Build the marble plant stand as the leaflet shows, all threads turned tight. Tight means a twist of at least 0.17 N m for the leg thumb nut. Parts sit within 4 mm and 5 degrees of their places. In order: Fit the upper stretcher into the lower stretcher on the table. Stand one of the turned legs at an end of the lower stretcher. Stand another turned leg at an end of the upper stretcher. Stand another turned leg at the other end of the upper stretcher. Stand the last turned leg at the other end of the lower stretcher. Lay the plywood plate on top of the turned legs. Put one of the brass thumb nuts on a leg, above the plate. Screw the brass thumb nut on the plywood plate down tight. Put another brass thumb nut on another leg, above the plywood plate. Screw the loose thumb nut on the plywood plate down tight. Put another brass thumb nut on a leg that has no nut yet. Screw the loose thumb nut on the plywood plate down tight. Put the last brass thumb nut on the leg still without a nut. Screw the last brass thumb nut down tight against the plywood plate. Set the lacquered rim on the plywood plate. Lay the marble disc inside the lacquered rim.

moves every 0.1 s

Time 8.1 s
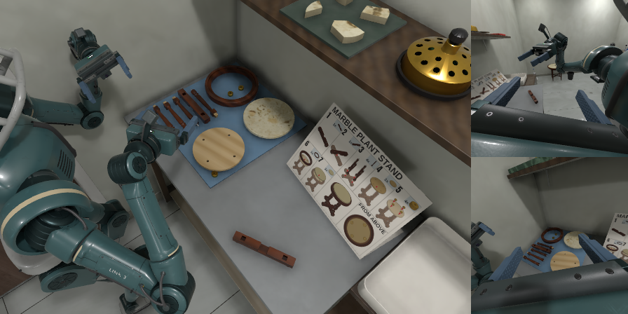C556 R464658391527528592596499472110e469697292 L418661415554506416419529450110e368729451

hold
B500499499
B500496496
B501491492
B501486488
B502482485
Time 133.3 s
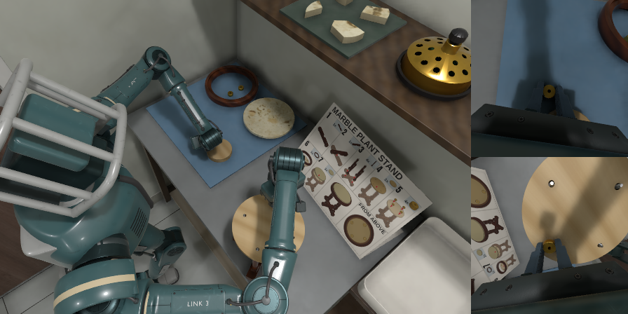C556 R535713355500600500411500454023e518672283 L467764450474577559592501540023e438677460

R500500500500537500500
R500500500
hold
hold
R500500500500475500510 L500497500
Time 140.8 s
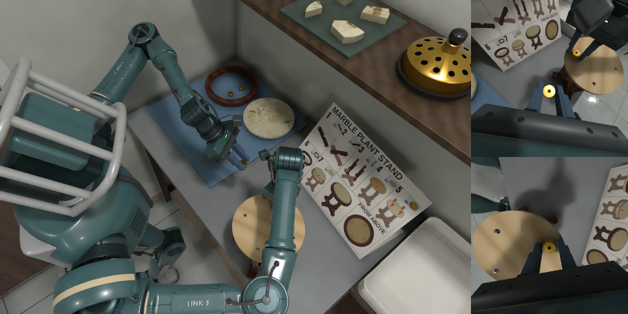C556 R535713355500600500560500580031e518672283 L509705381560577476463500407023e437655458

R500500500500438501500
R499500500500437500500
R500500500500438500500
R500500500500437501500
R500500500500438501500
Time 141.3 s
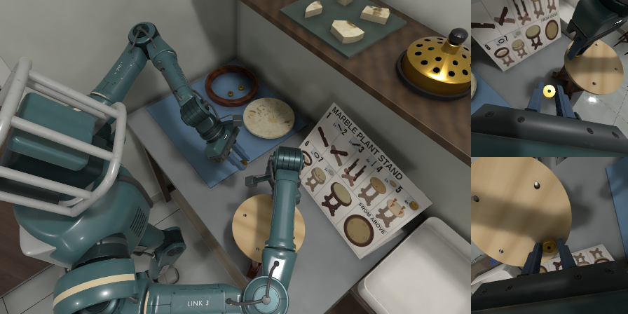C556 R534713355500600500453500588031e518672283 L509705381560577476463500407023e437655458

R500500500500447501488
R500500500500488500500
R500500500500533500500
R500500500500557499500
R500500500500563499500
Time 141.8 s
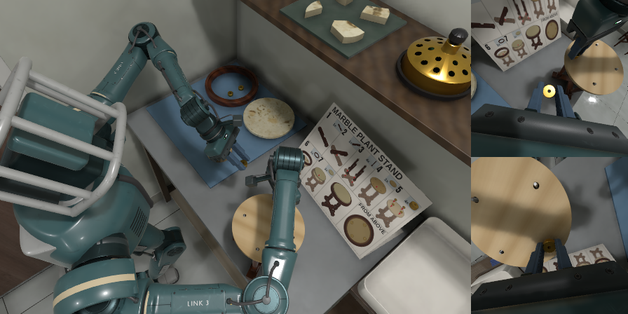C556 R534713355500600500475500597023e518672283 L509705381560577476463500407023e437655458

R500500500500562499500
R500500500500562499500
R500500500500563499500
R500500500499562499500
R500500500499562499500
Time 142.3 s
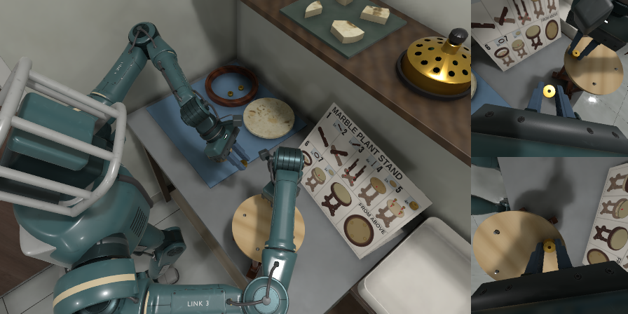C556 R534713355500600500577500564023e518672283 L509705381560577476463500407023e437655458

R500500499499562499500
R500500499500562499500
R500500499500562500500
R500500500500562500500
R500500500499562499500
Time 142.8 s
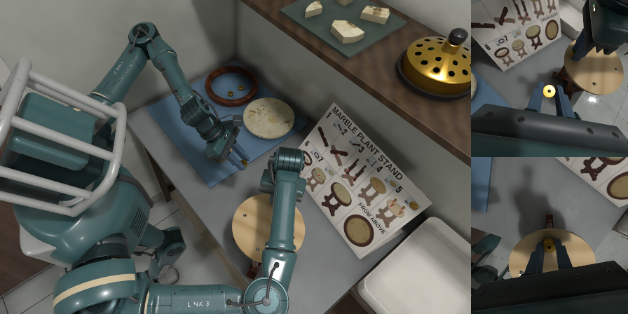C556 R535713355500600501592500460023e518673283 L509705381560577476463500407023e437655458

R500500500499563499500
R500500500499562499500
R500500500500562499500e500496500
R500500500499563499500
R500500500499562499500
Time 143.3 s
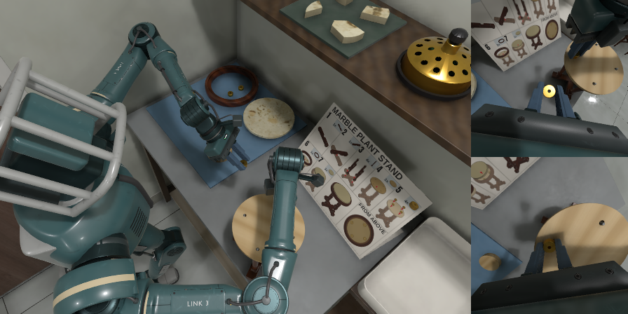C556 R534713355500600500504500400023e518672283 L509705381560577476463500407023e437655458

R500500500499562499500
R500500500499563499500
R500500499500562499500
R500500499500563500500
R500500500500558500500
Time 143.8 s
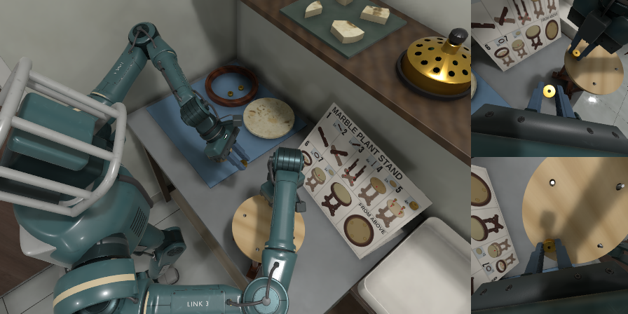C556 R535713355500600501412500453023e518672283 L509705381560577476463500407023e437655458

R500500500499538500500
R500500500499515500500
hold
hold
R500500500500475500510
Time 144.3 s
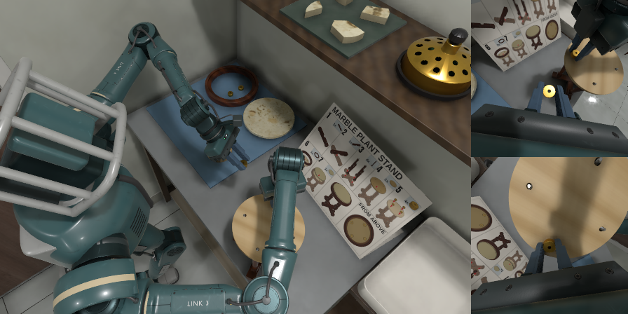C556 R535713355500600500404500471023e518672283 L509705381560577476463500407023e437655458

R500500500500450501508
R500500500500439501500
R500500500500437501500
R500500500500438500500
R500500500500438500500
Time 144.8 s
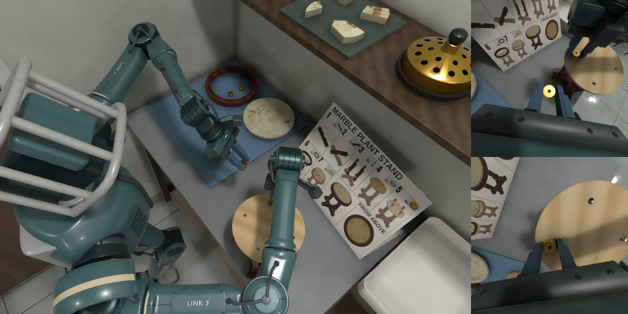C556 R535713355500600500481500402031e518672283 L509705381560577476463500407023e437655458

R500500500500438501500
R500500500500438501500
R500500500501438501500
R500500500501437501500
R500500500500438501500
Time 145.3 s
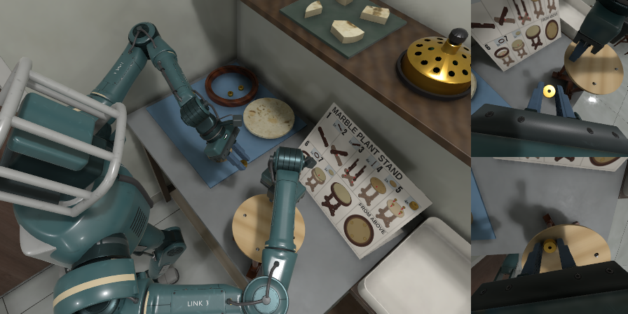C556 R535713355500600500580500440031e518672283 L509705381560577476463500407023e437655458

R500500500500438500500
R500499500501437500500
R500499500501438501500
R500500500500438501500
R500501500500438501500
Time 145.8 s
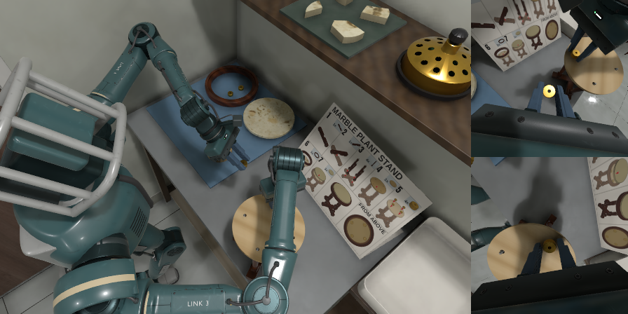C556 R535713355500600500589500546031e518672283 L509705381560577476463500407023e437655458

R500500500500438501500
R500500500500437501500
R500500500500437500500
R500500500500437500500
R500500500500438501500
